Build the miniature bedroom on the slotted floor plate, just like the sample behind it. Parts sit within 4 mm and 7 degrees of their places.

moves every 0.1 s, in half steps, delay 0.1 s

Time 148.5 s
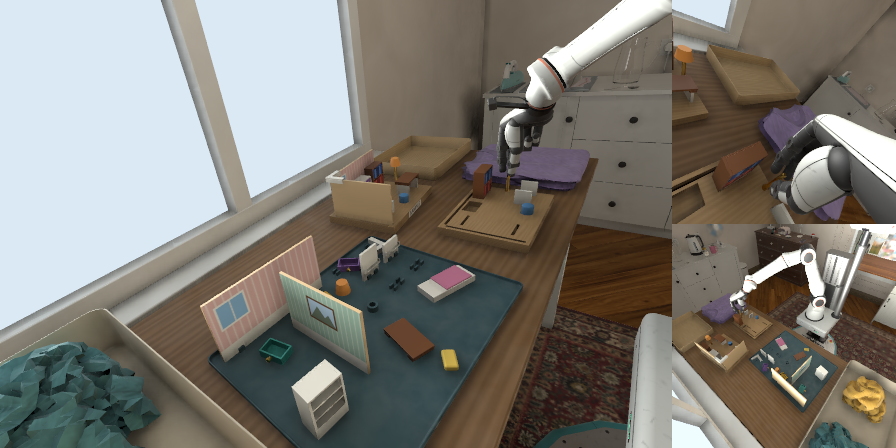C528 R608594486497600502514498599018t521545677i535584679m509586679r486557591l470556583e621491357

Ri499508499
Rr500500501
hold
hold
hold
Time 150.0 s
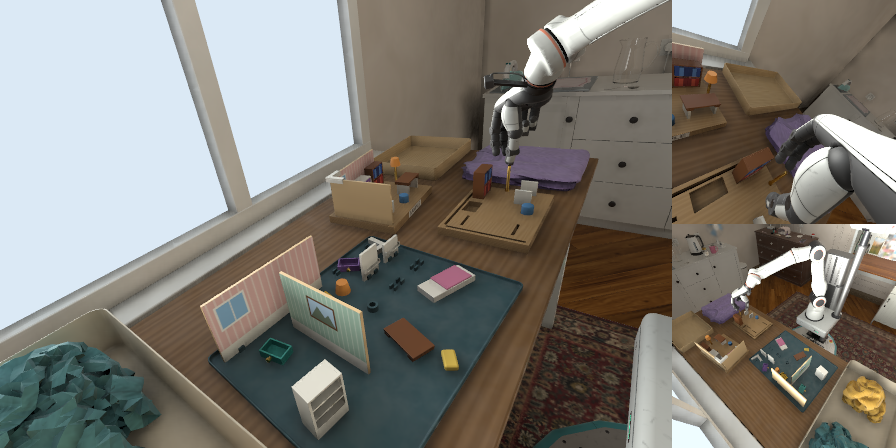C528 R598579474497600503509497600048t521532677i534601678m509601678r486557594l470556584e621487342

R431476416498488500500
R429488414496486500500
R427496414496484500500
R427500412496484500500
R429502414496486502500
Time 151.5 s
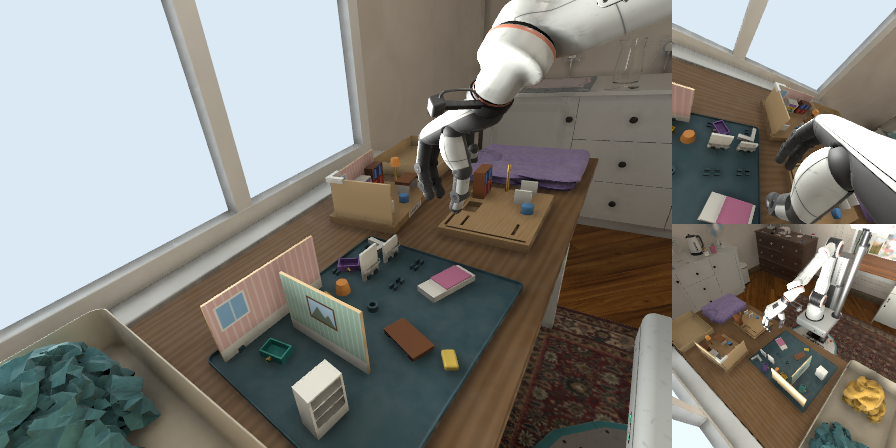C528 R541572404499600502468498595048t521532677i534601678m509601678r486557594l470556584e639487315

R429504416498482500500
R427504412496482502500
R427504412496484502500
R429504416498484500500
R429504416498484500500
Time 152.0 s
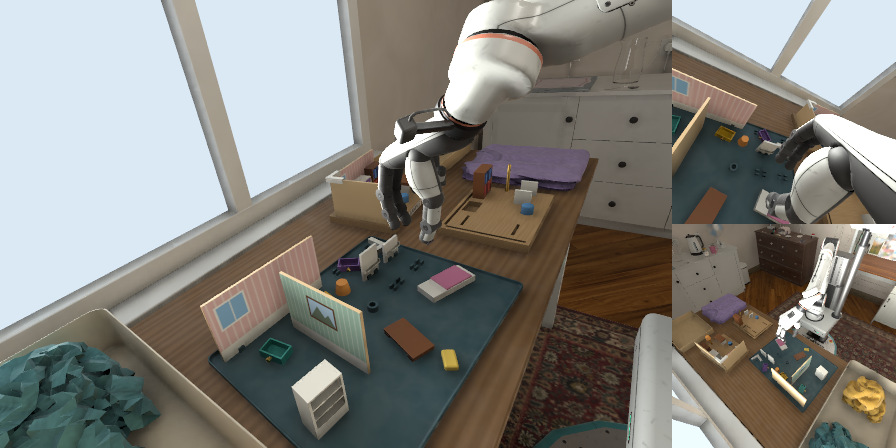C528 R521572380499600501453498589048t521532677i534601678m509601678r486557594l470556584e637486321

R429504416496486502500
R429504416496486502500
R427508414496486500500
R429514416498486500500
R429522416498486502500
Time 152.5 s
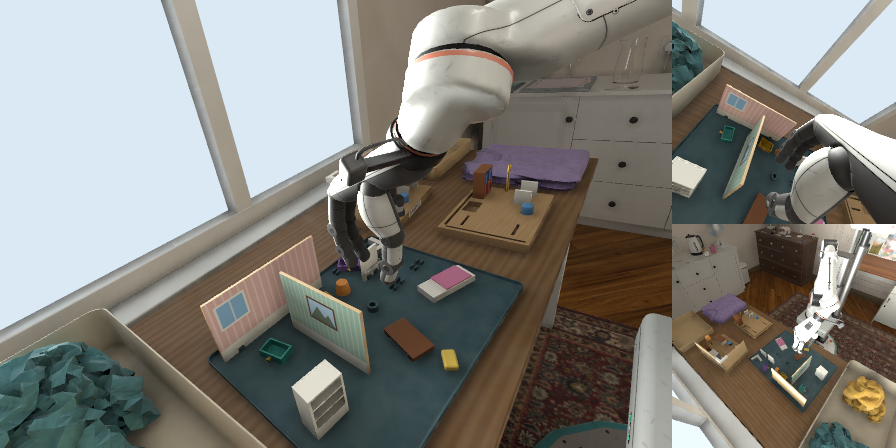C528 R502572356500600501442499582048t521532677i534601678m509601678r486557594l470556584e625485325

R431528418498488502500
R434534422498490502500
R440538428498490502500
R454544444
R475550471498496502500
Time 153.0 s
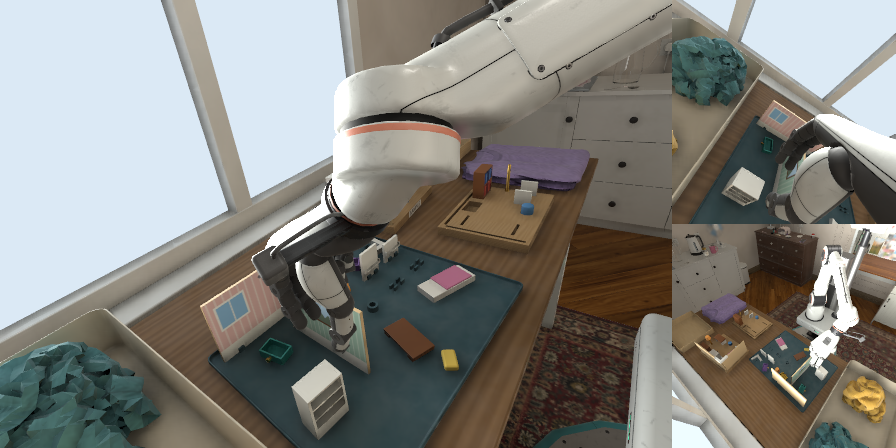C528 R483580334501600501434500575048t521532677i534601678m509601678r486557594l470556584e607487323

R494540492
R502520500
R502504502498500502500
R502500502
hold
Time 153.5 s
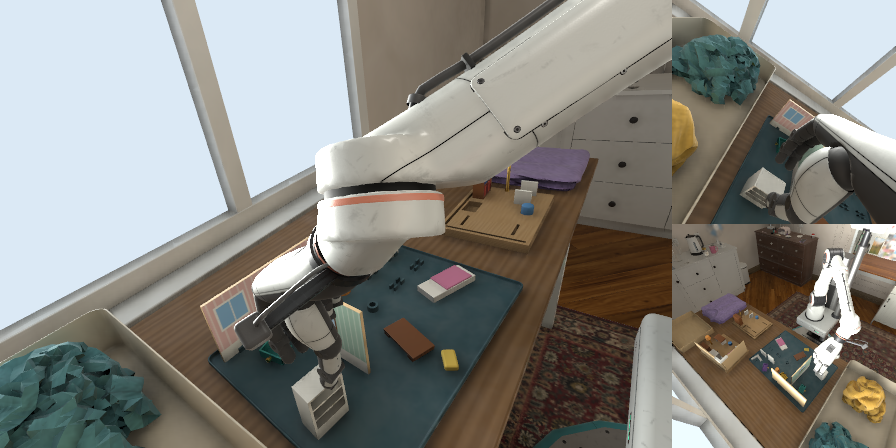C528 R480587330500600500433500574048t521532677i534601678m509601678r486557594l470556584e602488322

hold
hold
R504502502
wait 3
R504516500
R504532498500500502500
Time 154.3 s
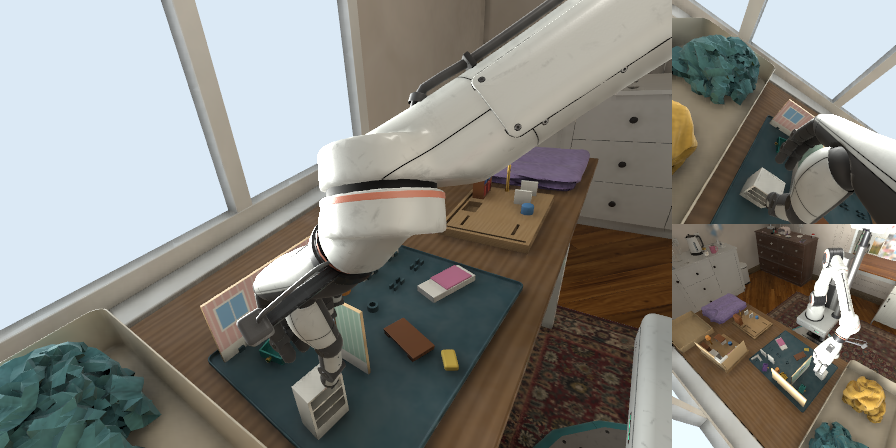C528 R480587330500600500433500574048t521532677i534601678m509601678r486557594l470556584e602488322

R504542498
R504538500
R504532502
R502524502
hold
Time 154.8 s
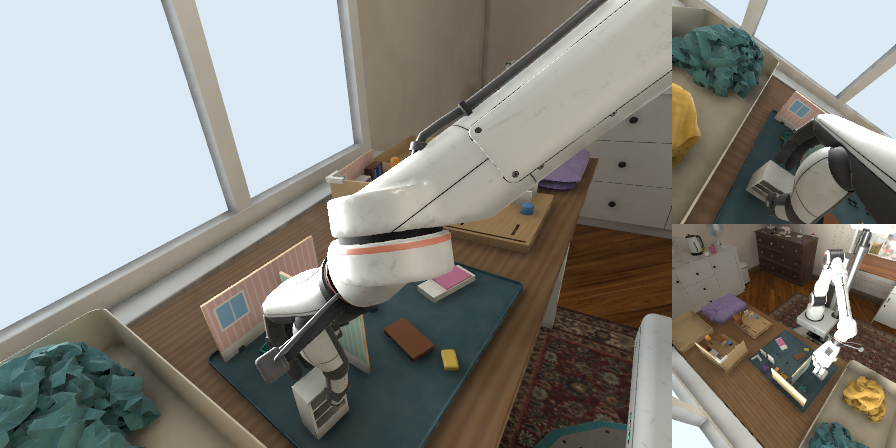C528 R481596330499600500432500574048t521532677i534601678m509601678r486557594l470556584e599489322

R502504500
hold
hold
Rt500504500i500497500m500497500
Rt500506500i500494500m500495500
Rt500506500m500495500
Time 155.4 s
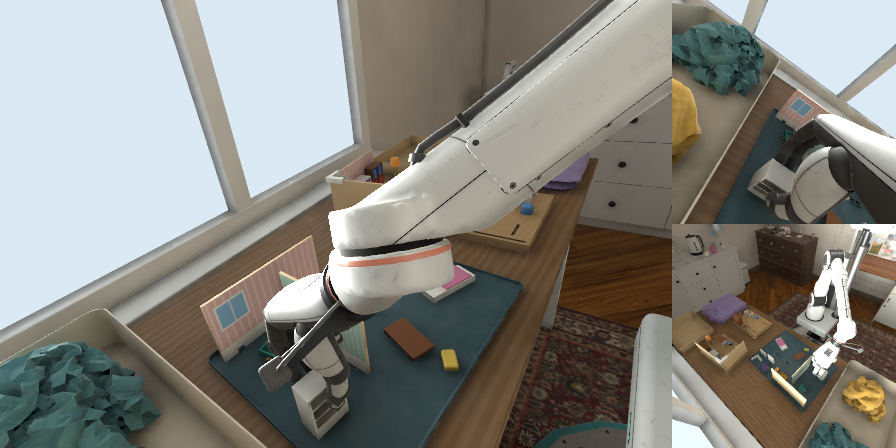C528 R481598330499600500432500574044t521534677i534599678m509599678r486557594l470556584e599489322

Rt500505500i500494500m500495500
Rt500504500i500494500m500495500
Rt500504500i500494500m500495500
Rt500499500i500499500m500495500
Rt500503499i500498499m500499499
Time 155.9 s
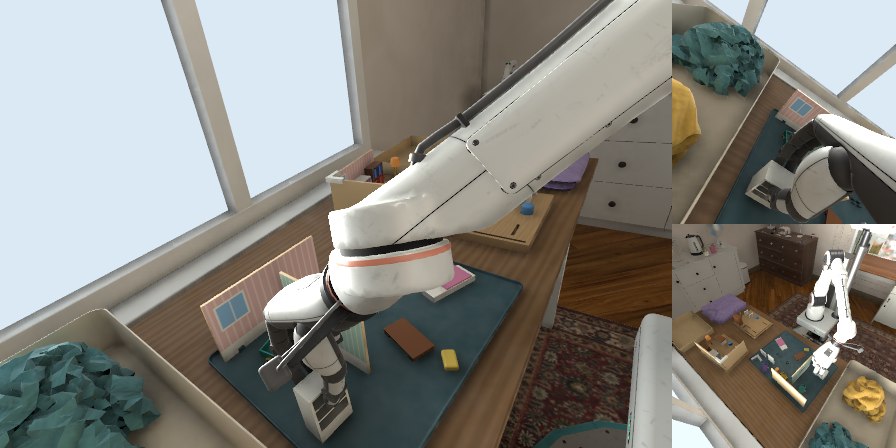C528 R481598330499600500432499574031t521539677i534591679m509592678r486557594l470556584e599489322

Rt501509498i499496499m500498499r500500498l500500498
Rt501515496i499493498m499496498r500500496l501500496
Rt501516496i499492498m499494498r500500496
Ri499491498m500493498r500500496l501501496
Rr500500496l501501496
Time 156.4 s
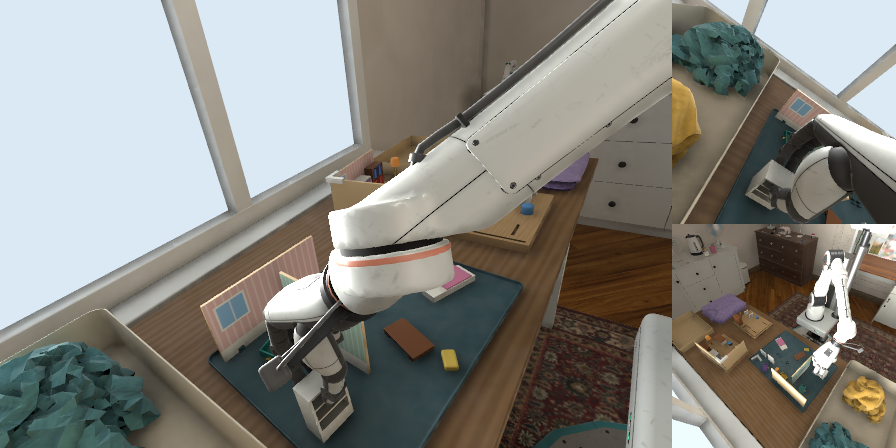C528 R481598330499600500432499574028t521542676i534590678m509591678r486557590l470556581e599489322

Rr500500496
Rm499493497r500501496l500501497
R502498500r499501496l500501497
R502478500
R502452500r499501497l500501497
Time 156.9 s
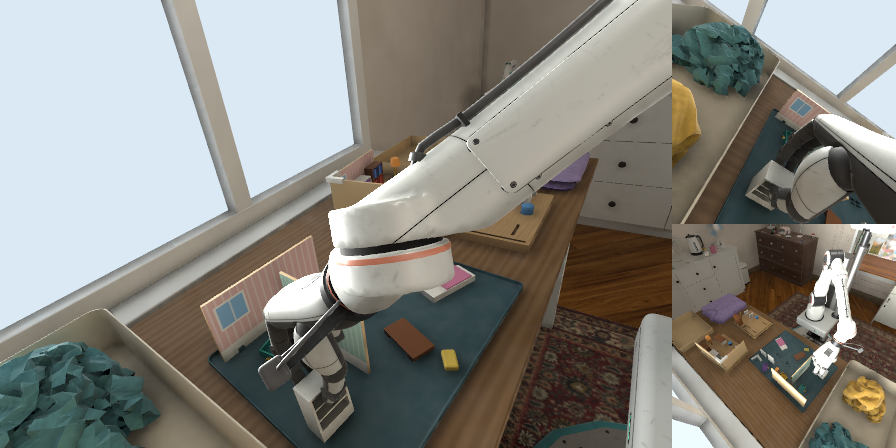C528 R481597330499600500433500574027t521542676i534590678m509591678r486558583l470558575e599489322

R504428502
R504410502
R508398508r500502499l500501499
R515396519500498500500
R531410541
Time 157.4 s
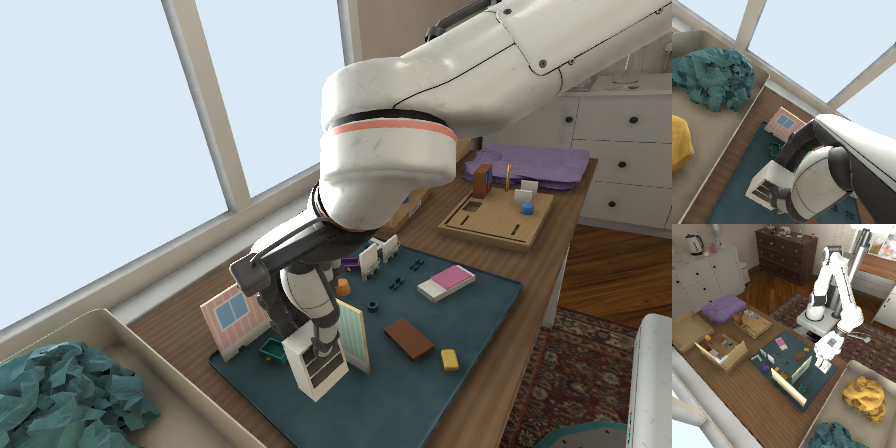C528 R482574331499600500432499574027t521542676i534590678m509591678r486559580l469559572e607487323

R546426562500498500500r500502499
R556442576
R559452582500498500500
R561466586
R563476588502498498500
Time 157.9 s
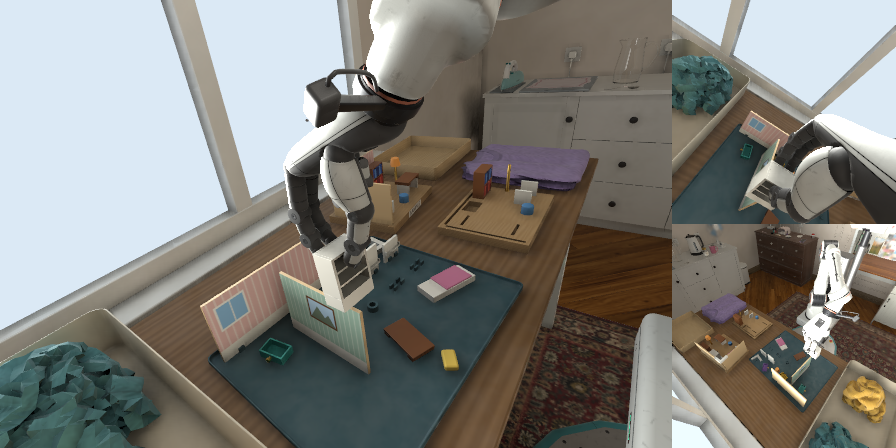C528 R495556350498600500431499572027t521542676i534590678m509591678r486561579l469560572e624485325

R567486590502498498500
R565494590500498500500
R567500592500498498500
R567502592502498498500
R565502590502498500500
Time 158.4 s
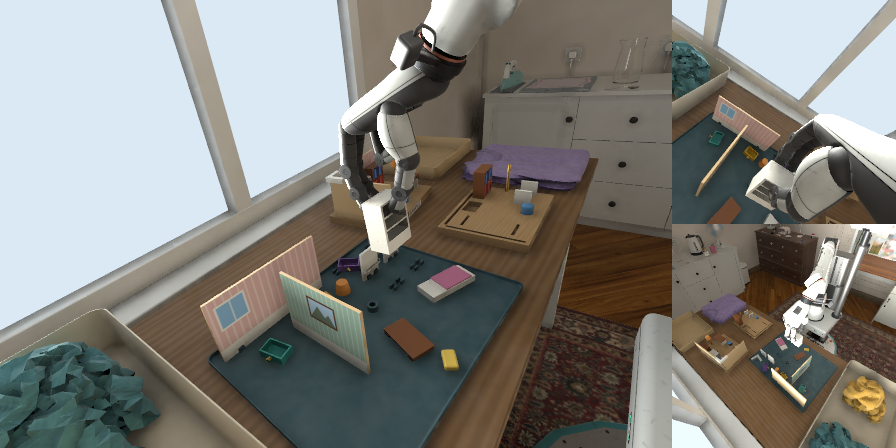C528 R513553375499600499429500570027t521542676i534590678m509591678r486561579l469560572e637486321

R565502590502496500500
R565500590
R565502590502498498500
R567504590502498498500
R567504590502498498500
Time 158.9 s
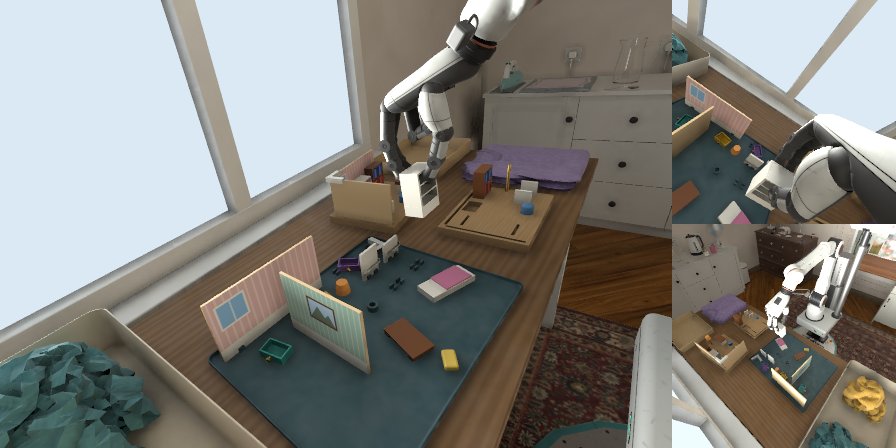C528 R530553400499600499426500568027t521542676i534590678m509591678r486561579l469560572e637487315

R565502590502498498500
R567500594502498498500
R567502594502496498500
R565502590
R565506590502498500500
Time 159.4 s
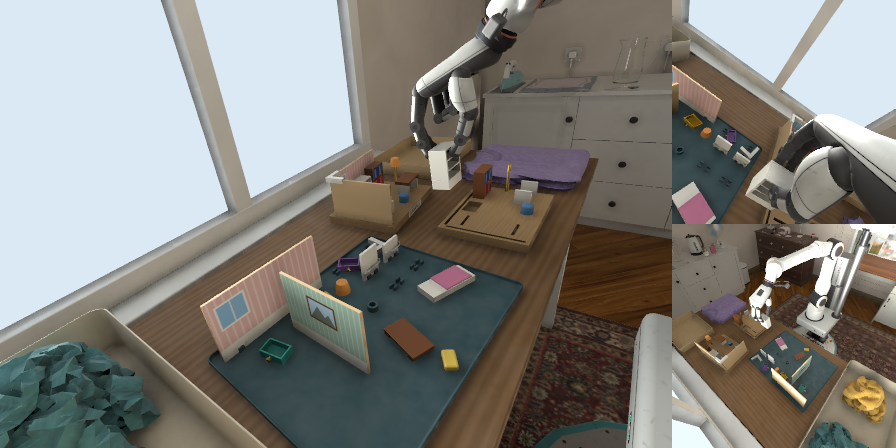C528 R548553425499600499424500565027t521542676i534590678m509591678r486561579l469560572e629485318

R565510588502498500500
R563526586502498498500
R559542580502498498500
R554564574502498498500
R546578566502498498500
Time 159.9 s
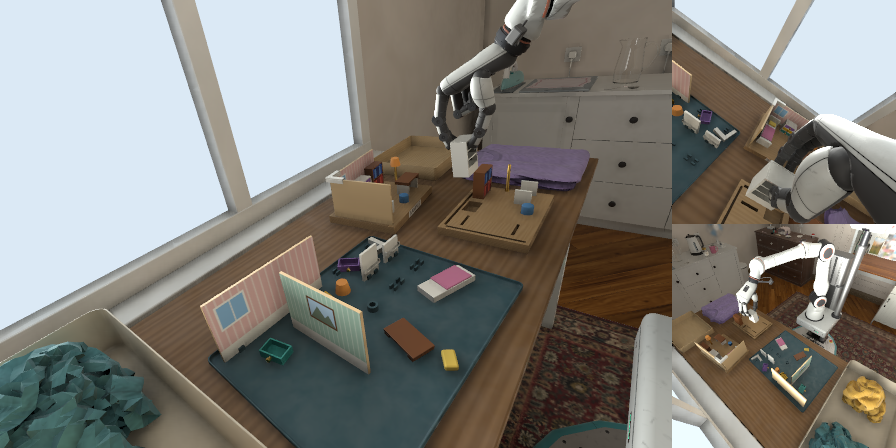C528 R564560449499600499423500564027t521542676i534590678m509591678r486561579l469560572e623485332

R540588555
R538590551502498500500
R534588547
R531582543502498500500
R525566535t502513497i498491497
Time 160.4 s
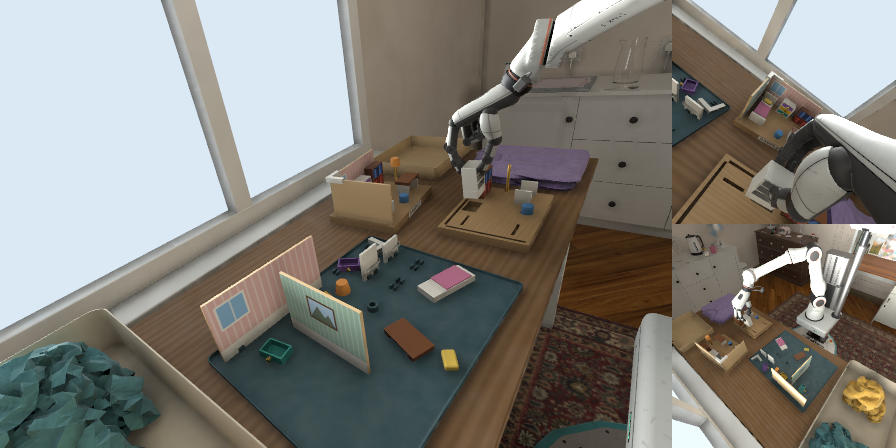C528 R575583464500600499421500562027t521542676i534590678m509591678r486561579l469560572e621489350

R517548525
R510524512
hold
hold
hold
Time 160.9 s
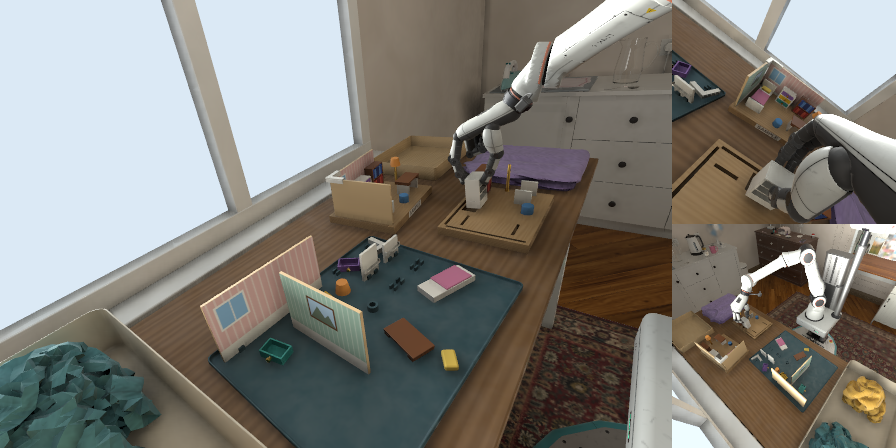C528 R578591469500600500421500561027t521542676i533590678m509591677r486561579l469560572e621491358

hold
hold
R498500496
hold
hold
hold
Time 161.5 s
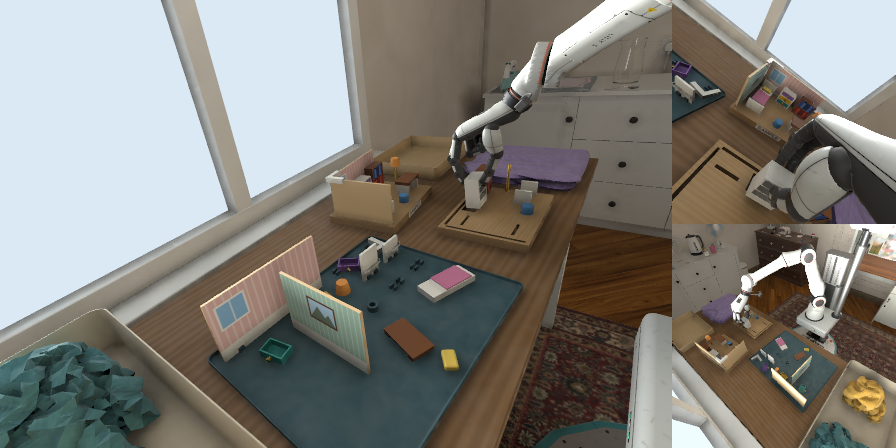C528 R578591469500600500421500562027t521542676i533590678m509591677r486561579l469560572e620491357

R498502496500502500500
R496504494500506502500
R496508496
R498508500
R500508502
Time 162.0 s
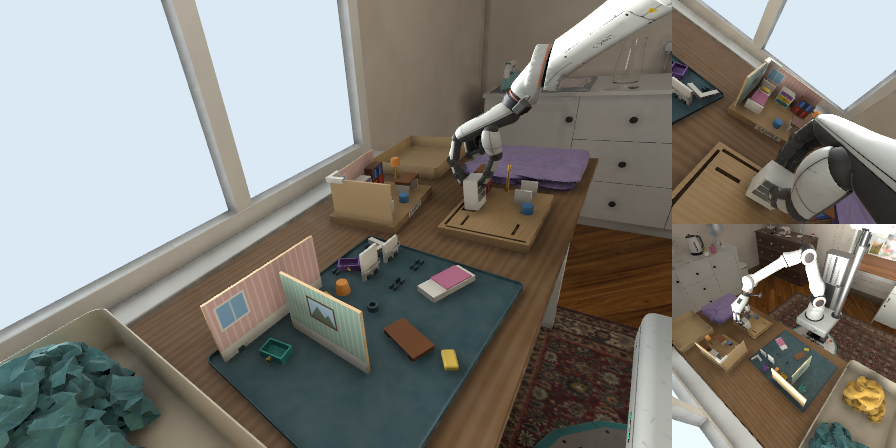C528 R577592468499600500423499564027t521542676i533590678m509591677r486561579l469560572e620491357

R500508502
R500510498
R500508496
hold
hold
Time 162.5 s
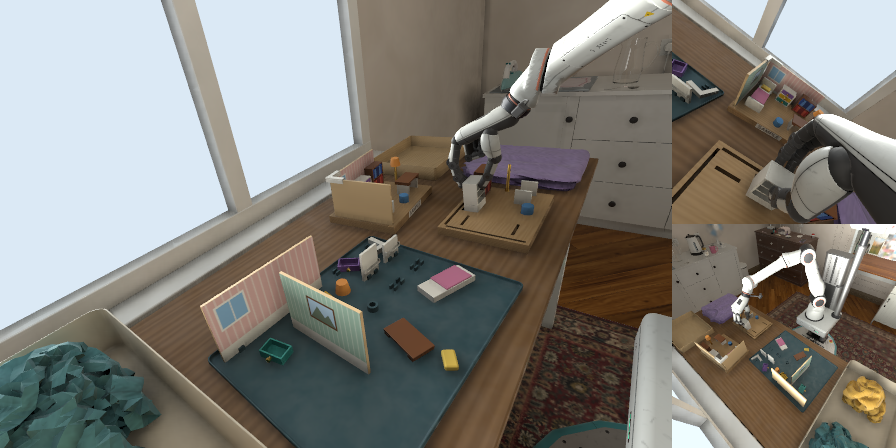C528 R577594469499600500423499564027t521542676i533590678m509590677r486561579l469560572e620491358

R500500498t500513497m500494498
R500496498
R500494498
R502492498
R502492500
R502494500
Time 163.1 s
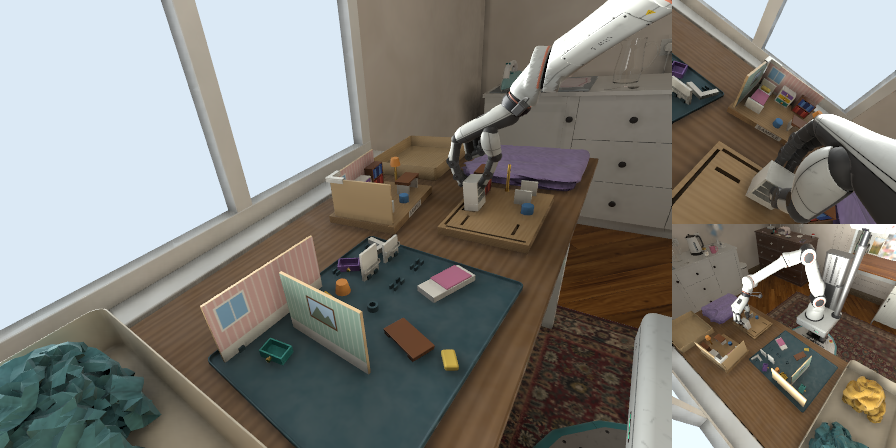C528 R577592469499600500423499564027t520541676i533589678m509591678r486561579l469560572e620491357

R502500498498498504500
R502508498498496506500
R502510500
R500510500500500502500
R502510498
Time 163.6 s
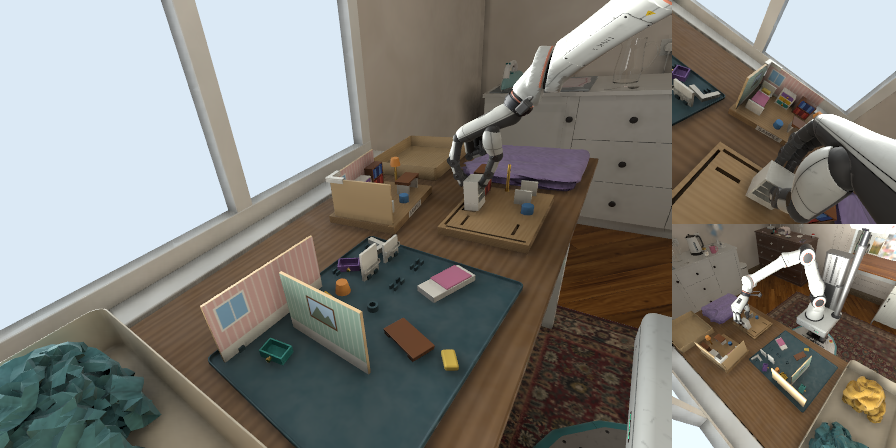C528 R577593469496600499422498562027t520541676i533589678m509591678r486561579l469560572e621492359

R502510498
hold
hold
R500502496
R500498498
R500494498t502513497
